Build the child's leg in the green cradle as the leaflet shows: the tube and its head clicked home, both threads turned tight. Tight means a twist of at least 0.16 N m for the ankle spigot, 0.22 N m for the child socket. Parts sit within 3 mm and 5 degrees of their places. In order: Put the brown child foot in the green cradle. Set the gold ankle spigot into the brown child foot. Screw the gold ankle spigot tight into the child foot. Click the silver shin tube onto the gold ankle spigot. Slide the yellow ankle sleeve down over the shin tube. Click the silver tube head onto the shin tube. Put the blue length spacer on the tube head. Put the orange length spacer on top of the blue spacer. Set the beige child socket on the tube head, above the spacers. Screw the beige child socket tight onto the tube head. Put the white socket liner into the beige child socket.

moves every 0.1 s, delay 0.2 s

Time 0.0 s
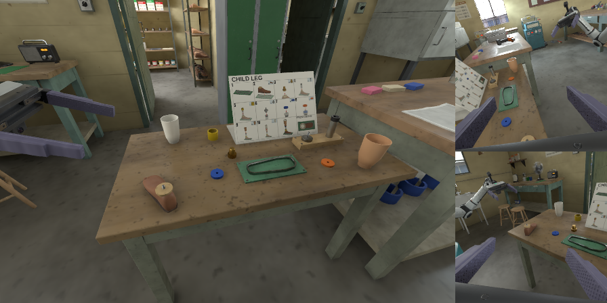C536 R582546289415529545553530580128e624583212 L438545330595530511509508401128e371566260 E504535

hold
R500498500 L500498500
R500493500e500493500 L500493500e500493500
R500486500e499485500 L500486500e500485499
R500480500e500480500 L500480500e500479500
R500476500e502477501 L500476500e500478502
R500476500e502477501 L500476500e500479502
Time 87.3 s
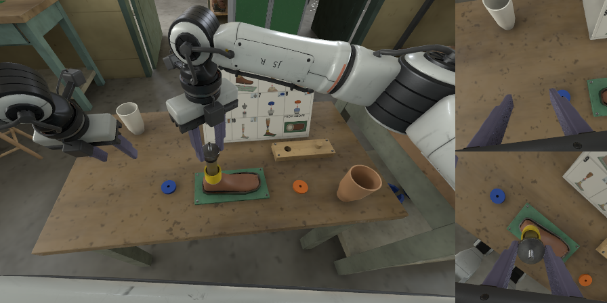C553 R487598322500600500581500559046e559540302 L426604324496595532599500512066e367546261 E502553

R500519500
R500520500
hold
R500518500
R501512500
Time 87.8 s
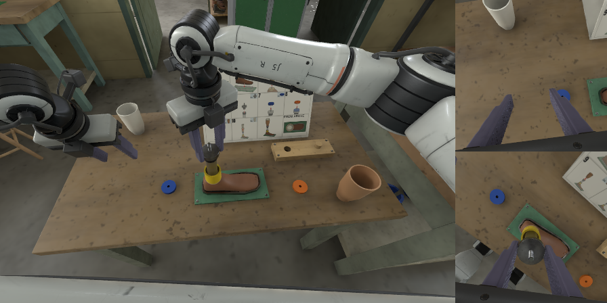C553 R487599322500600501581500559046e559540302 L426604324496595532599500512066e367546261 E502553

R500507500
R500502500
R500497500
R500494500
R500492500
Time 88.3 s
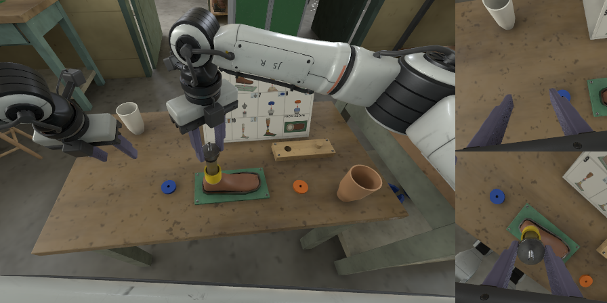C553 R487598322500600500581500559046e559539301 L427604324496595531599500512066e367546260 E502553

hold
hold
R500498500
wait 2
R500502500
R500505500
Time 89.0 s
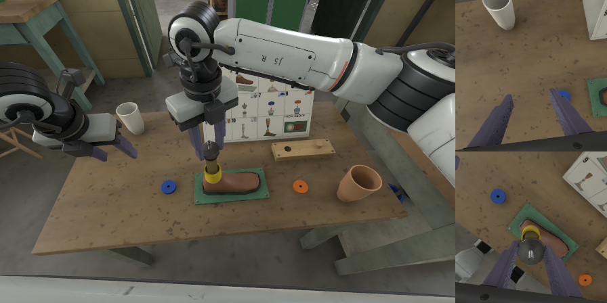C553 R487597322500600499581500559046e559539301 L427604324496595531599500512066e367546260 E502553

R500505499
R501502499500500499520
R501501500
hold
hold
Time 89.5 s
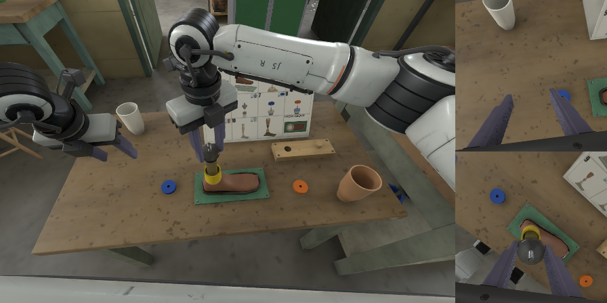C553 R487598322500600500581500559046e559540301 L427604324496595531599500512066e368546260 E502553

R500501500500500500500
hold
R500499499 L501501500500500500506
R500491499 L505506499
R501481500 L510513498500502500500
R504473502503501502500 L518522496500504500500
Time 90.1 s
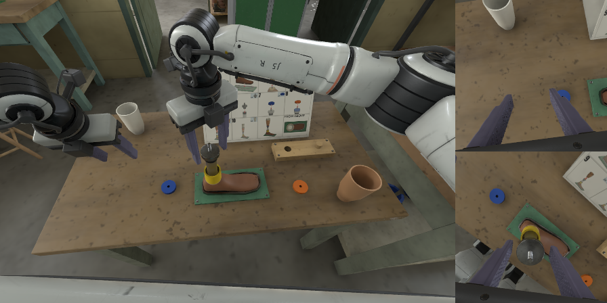C553 R487598321501600500581500559066e559539301 L427605324496595532599500512066e368547261 E502553

R511470505507503504500 L524530495500506500500
R527473508512507505500 L529535494500508500500
R542481511515510506500 L531538493500509500500
R552490513514512506500 L530535494501509500500
R556499512512514504500 L525530495501507500500
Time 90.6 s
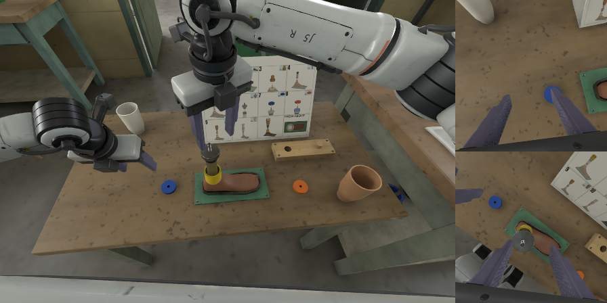C553 R496584324495599514585497553066e575533299 L439620321499595531600500501072e373556267 E502553

R557508511510515503500 L517521496501504499500e509510507
R557514510508516502500 L510514497500502499500
R555519509508516502500 L505506499
R554523508507516503500
R553527506504515502500 L500500500
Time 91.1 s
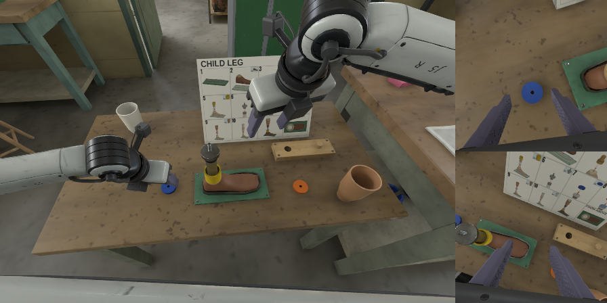C553 R527586331495593537597495526066e605538285 L450633319503595532600500491072e378562271 E502553

R551529505499514502500
R546527504495511502500
R541522502494508501500
R530515501494505500500
R520509501495503500500e505498493
